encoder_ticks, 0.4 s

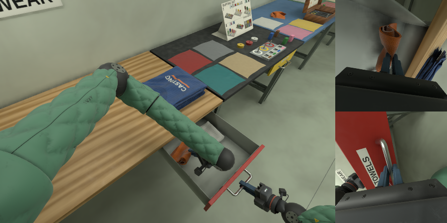R joints 24 80 -95 121 -89 -30 45, 390 -357 686, 68 57 -47, -36 -30 -88, 12. L joints 77 -2 -124 106 50 -104 -110, 529 -124 751, 53 44 -72, 56 46 69, 8. Torso joints 736. Base. Head 0 48. Camera 138 -7 1493, 66 0 -75, 0 -100 0
2317,2963,970,3428,1038,1705,2559,12,2923,2024,640,3258,2615,862,796,8,736,0,0,2048,2047,2595

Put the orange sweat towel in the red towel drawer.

2317,2963,970,3427,1041,1706,2560,0,2894,2002,633,3234,2611,867,806,4,736,0,0,2048,2047,2595
